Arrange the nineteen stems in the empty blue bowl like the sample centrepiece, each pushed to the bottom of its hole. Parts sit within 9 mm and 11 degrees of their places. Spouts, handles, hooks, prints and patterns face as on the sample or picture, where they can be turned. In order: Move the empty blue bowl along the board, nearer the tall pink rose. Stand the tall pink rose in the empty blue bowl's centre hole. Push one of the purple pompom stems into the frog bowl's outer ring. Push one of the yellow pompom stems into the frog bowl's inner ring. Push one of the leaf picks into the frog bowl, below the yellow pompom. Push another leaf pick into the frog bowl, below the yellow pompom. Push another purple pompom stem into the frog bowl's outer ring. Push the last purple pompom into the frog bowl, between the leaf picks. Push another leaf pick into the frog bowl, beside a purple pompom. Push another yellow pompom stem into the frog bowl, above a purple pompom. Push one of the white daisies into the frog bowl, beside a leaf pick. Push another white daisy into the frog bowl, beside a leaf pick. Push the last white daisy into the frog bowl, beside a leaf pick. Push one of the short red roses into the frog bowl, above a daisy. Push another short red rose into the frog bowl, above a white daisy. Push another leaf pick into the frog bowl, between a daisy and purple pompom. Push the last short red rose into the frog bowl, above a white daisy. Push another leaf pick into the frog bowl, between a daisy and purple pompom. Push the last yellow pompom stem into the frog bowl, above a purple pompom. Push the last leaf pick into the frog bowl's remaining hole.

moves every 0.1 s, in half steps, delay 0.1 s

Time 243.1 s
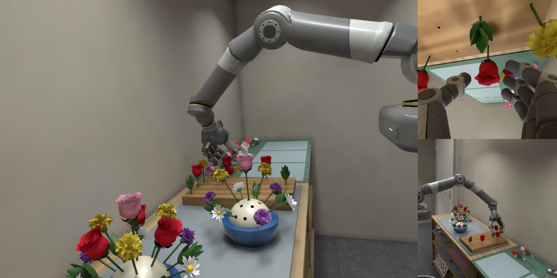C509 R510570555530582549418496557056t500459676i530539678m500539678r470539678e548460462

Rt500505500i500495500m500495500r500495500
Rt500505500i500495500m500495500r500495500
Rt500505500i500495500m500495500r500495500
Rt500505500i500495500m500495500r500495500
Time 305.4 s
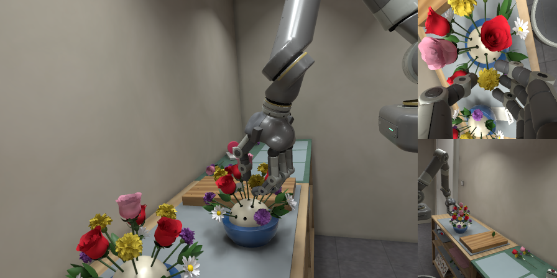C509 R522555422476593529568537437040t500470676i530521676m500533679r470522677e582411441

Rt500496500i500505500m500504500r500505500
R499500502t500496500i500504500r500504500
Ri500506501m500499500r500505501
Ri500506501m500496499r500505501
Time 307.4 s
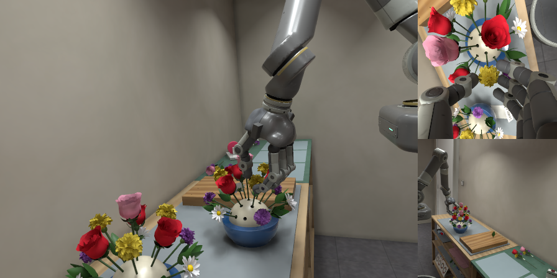C509 R522552421477593529568537437032t500473675i530522677m500529678r470521677e584410441

Ri500497500m500489498r500497500
Rm500488497
R501504503
R499508506t500509498i500499500r500499500
R499512508m500487497
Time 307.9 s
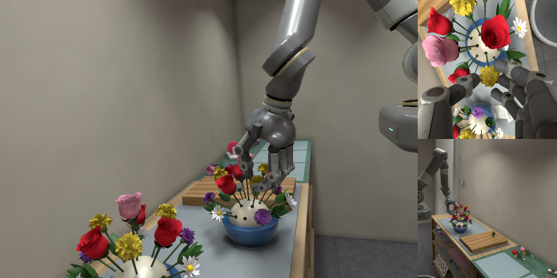C509 R523553421477593529568537437032t500474675i530519677m500529679r470518677e584410441

R499514508
R499512506i500499500
hold
hold
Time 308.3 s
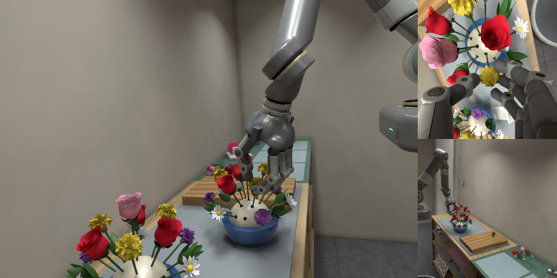C509 R522554421476593529568537437031t500475675i530518677m500530679r470518677e582411441

R500504504t500507498m500489497
R501500503t500503499m500495499
R504486495t500499500i500501500m500501500r500501500
R507466490t500498500i500502500m500502500r500502500
R507442490497502501500t500496500i500504500m500504500r500504500
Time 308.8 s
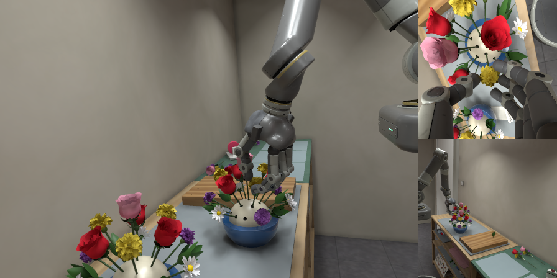C509 R523552421477593529568537437031t500475675i530518677m500530679r470518677e586409440

R504428500495506502500t500495501i500508501m500503500r500508501
R498422525493508501500t500491500i500513501m500506499r500513501
R495420548492508503500i500512501m500502499r500512501
R489434576490510502500
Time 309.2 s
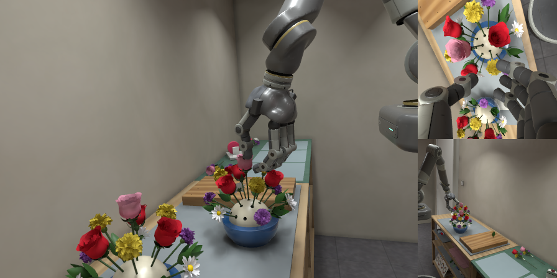C509 R523536423476594526565535432043t500468676i530528677m500535678r470528678e605400436

R485456600488512503500t500497500m500499500
R480482618486514503500
R480498622488514503500e505506550
R480510622488514503500
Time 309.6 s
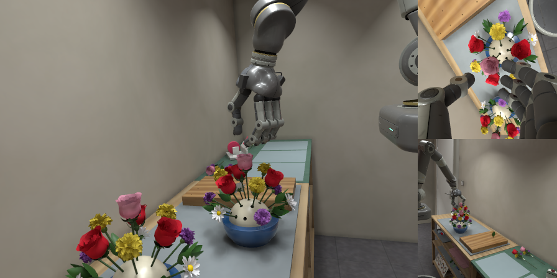C509 R520528442476595521558531425047t500464675i530533678m500535678r470534678e612399438

R482520621486516503500
R481528618486516503500
R480532618488516503500
R480534616488516503500
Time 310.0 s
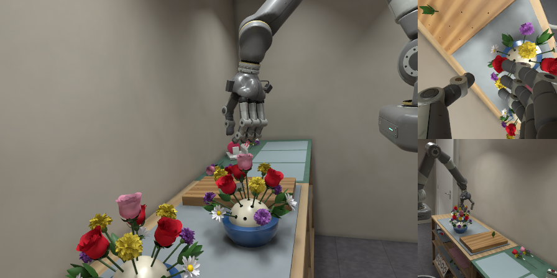C509 R515533472477597512547522414047t500464675i530533678m500534678r470534678e608406461

R483538615486516503500
R481542614486516503500
R482544612488516503500
R482546612488516502500
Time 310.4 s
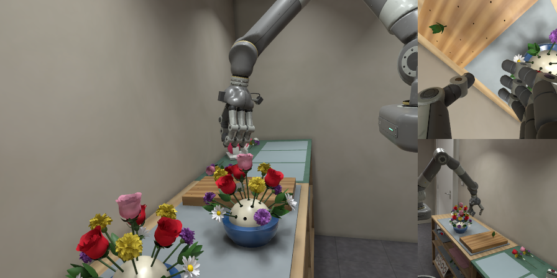C509 R511542498476597503536512407047t500464675i530533678m500534678r470534678e606418482

R481550609488514502500
R482554608488514502500
R482556606488514502500
R482558601491512500500
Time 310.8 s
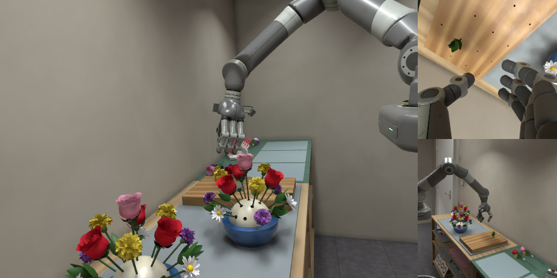C509 R508552519476597497527504404047t500464675i530533678m500534678r470534678e604432495

R484558593491510500500
R487552571493508501500
R490542544497506501500
R494524519
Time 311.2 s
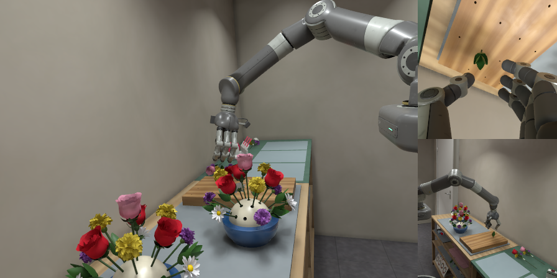C509 R504566540476596491518495402047t500464675i530533678m500534678r470534678e598453507

R498508506502502501500
hold
hold
R500514500
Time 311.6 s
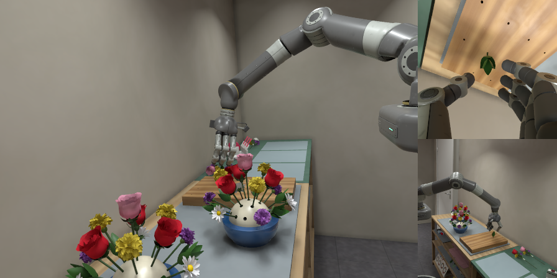C509 R504568542475596491517496402047t500464675i530533678m500534678r470534678e598454507

R502528501
R502532501
R500528500t500502500i500498500m500497500r500498500
R501528498i500499500m500498500r500499500
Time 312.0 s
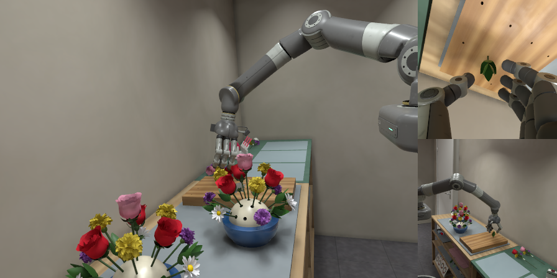C509 R504573542475596491517496402047t500464675i530533678m500534678r470534678e597458508

R500526500i500498500m500497500r500497500
R500514500t500510500i500490500m500490500r500490500
Rt500511500i500489500m500488500r500489500
Rt500511500i500489500m500488500r500489500
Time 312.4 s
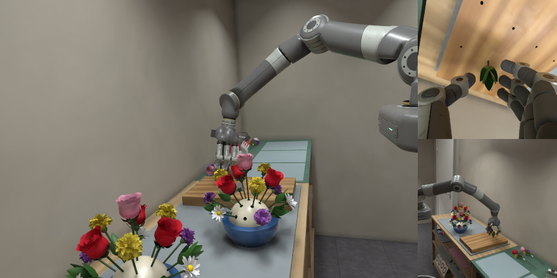C509 R504578542475596491517496402039t500467675i530530678m500530678r470530678e596460509

Rt500499500i500501500m500500499r500501500
Rt500502498i500502499m500498498r500502499
Rt500506497i500500499m500496498r500500499
Rt500509497i500497499m500494498r500497499
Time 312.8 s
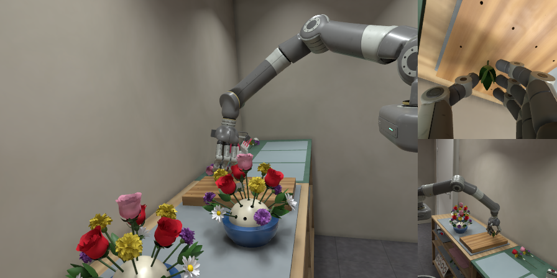C509 R504578542475596492517496402029t500473675i530524677m500525678r470524677e596460509

R500500500t500509497i500496499m500493498r500496499
Rt500508498m500492498r500496499
R500498500i500497500m500491498
R500482500m500490498
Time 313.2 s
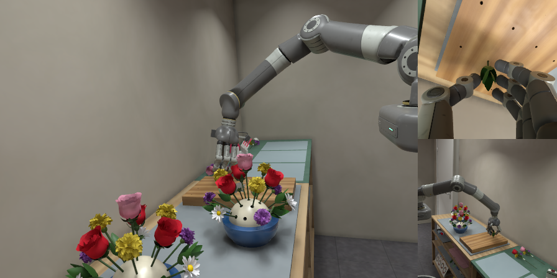C509 R504578542475596492517496402026t500477674i530520676m500526678r470520676e596460509

R500466500i500498500r500498500
R500456500t500507498m500489497
R500452500i500499500
R500450500i500499500r500499500
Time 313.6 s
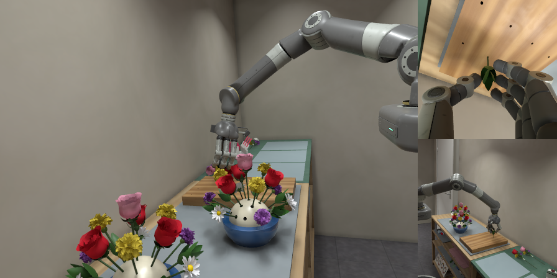C509 R504570542475596492517496402025t500477674i530518677m500525678r470518676e598454507

R500446496m500489497
R498434488i500499500r500499500
R496420479
R496406459t500507498e516444472
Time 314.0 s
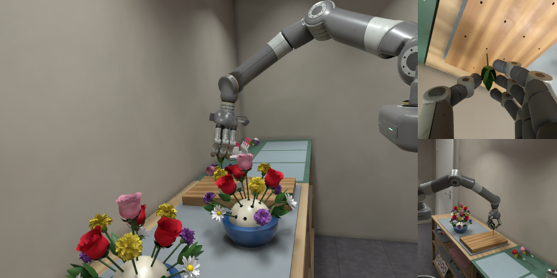C509 R504556540475596492517496402024t500478674i530517676m500525678r470517676e600445503

R494398439i500499500m500489497
R494404419503500499500
R489416404506502496500
R486430391511502494500
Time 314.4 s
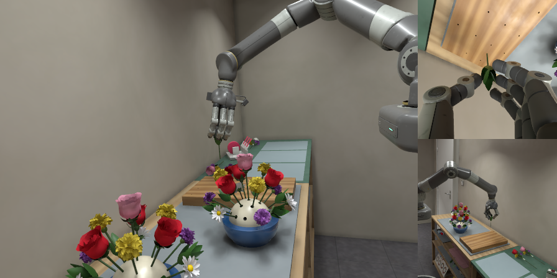C509 R503535526475597494517498401023t500478674i530517676m500525678r470517676e604429492

R487442383516504494500
R488454377518504493500
R489462375518504493500
R488472373521506492500
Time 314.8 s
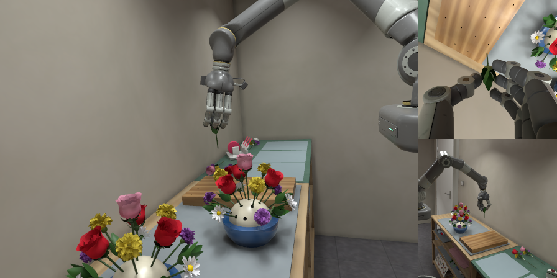C509 R500523500479598507514510401023t500478674i530516676m500525678r470517676e601413470

R488480371523506492500
R488486371525506493500
R489492375525506493500e464490437
R490500378523506492500e457504453
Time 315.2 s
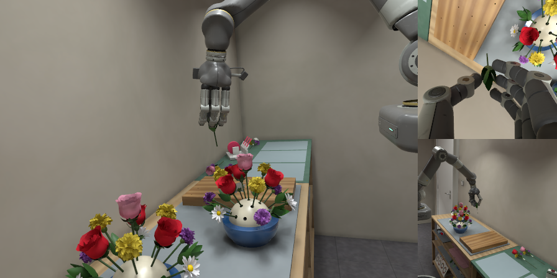C509 R497519471485596526510527404023t500478674i530516676m500525678r470517676e594407452

R491506380523506492500e448512454
R491510380525506493500e437518449
R491514380525506493500
R493522381525506493500
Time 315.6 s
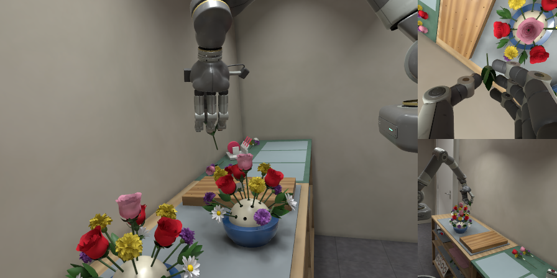C509 R495520445491590543508544411023t500478674i530516676m500525678r470517676e581411441

R494528382525506493500
R494534382527504494500
R497544381526504496500
R502558381526506496500m500488497r500499500
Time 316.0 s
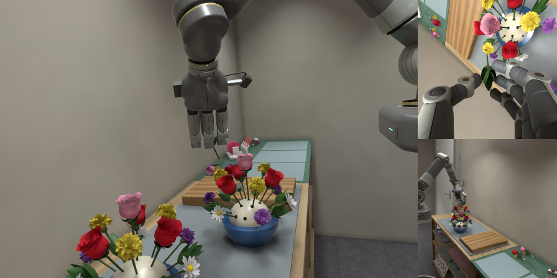C509 R494527420498580560506560420023t500478674i530516676m500525678r470517676e564423423

R507572389526504496500e432590396
R511588409524504495500e442598403
R519606441522504494500e452598416
R527612479521502496500e462590438
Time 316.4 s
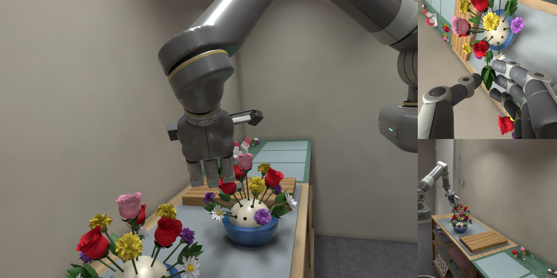C509 R496544398503567574506574433023t500478674i530516676m500524679r470516676e551444401

R530606517519502497500e468578469
R528588541513502499500
R521560542509502500500
R515534531
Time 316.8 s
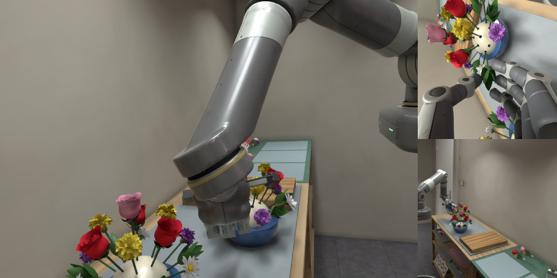C509 R502565402506556583506583444023t500478674i530516676m500524679r470516676e545458396

R507514514501500498500
hold
hold
R502504505
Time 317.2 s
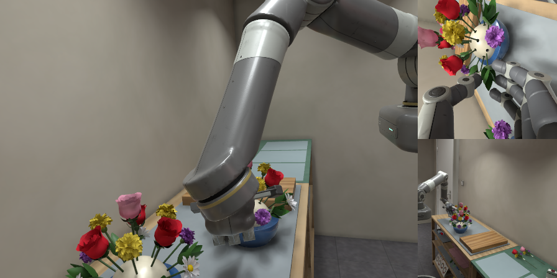C509 R503568405507554584506583445023t500478674i530516676m500524679r470516676e545458397

R505510513
R506512516
R507510514
R506508511
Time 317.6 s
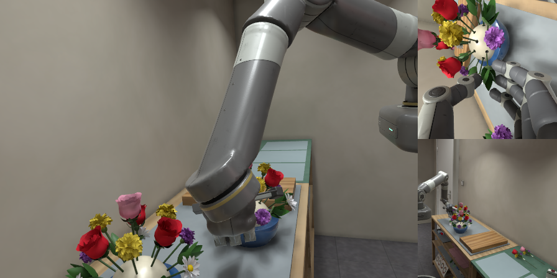C509 R504570407507555583507583445023t500478674i530516676m500524679r470516676e544459398

R504506511
R504506511t500507499i500499500m500487496
R504506511
R504506511
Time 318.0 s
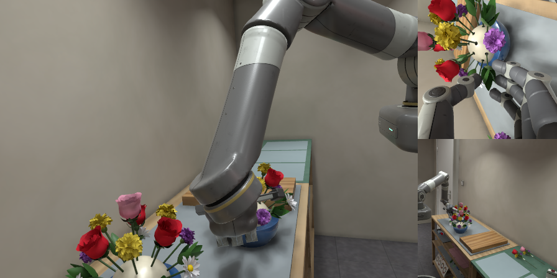C509 R505572410507555583507583445023t500478675i530516676m500524679r470516676e544459400

R503506512
R506508516
R507510518
R508510521
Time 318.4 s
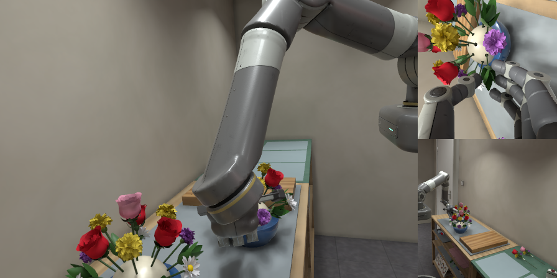C509 R506573412507555583507583445022t500478675i530516676m500524679r470516676e543459401

R508510521t500507498i500499500m500486496r500499500
R508510521
R507510518
R505506513
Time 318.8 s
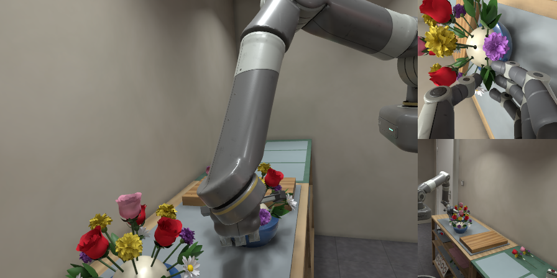C509 R508575415507555583507583445022t500478675i530515676m500524679r470515676e543459403

hold
hold
Rt500504499m500493498
R502502505t500500501m500500501
Rt500498500i500502500m500501500r500502500
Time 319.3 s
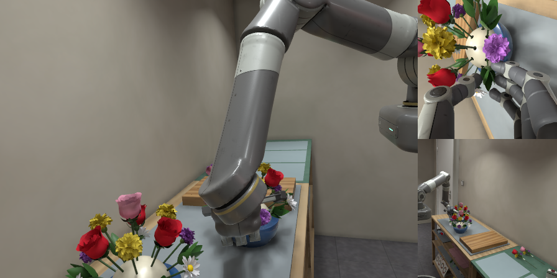C509 R508575415507555583507583445023t500478675i530515676m500524679r470515676e543459403

Rt500497500i500503500m500503500r500503500
Rt500496499i500505500m500503499r500505500
R499500502t500492500i500511501m500507500r500510501
Rt500492500i500511501m500506499r500511501
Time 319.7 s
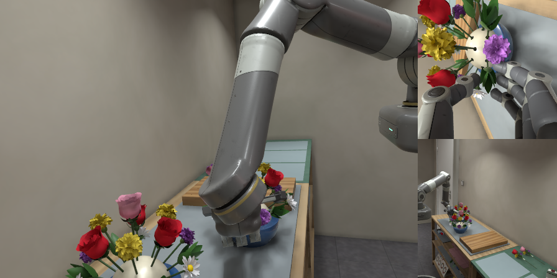C509 R508575416507555583507583445031t500473675i530520677m500528678r470520676e543459403

Rt500495500i500509501m500503499r500509501
Ri500505501m500499500r500505501
R499498497t500499500
R497490486e501500498
